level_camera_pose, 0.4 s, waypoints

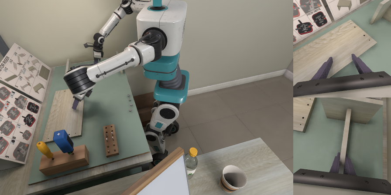R -441 735 1110, -34 94 -9, -27 0 96, 16. L -458 727 733, -53 84 14, 26 0 97, 80. Base. Camera 1534, -3 69 72, 100 4 0
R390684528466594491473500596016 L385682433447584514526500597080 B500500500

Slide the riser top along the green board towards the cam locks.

R389684528466594490473500596000 L401686433454587518536500593080
